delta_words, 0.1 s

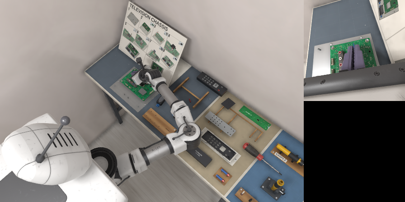R -225 1232 868, -55 63 56, 71 0 70, 3. Base. Camera 1282, -9 87 49, 99 10 0

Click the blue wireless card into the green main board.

R down 9 tipnear 1 close 3
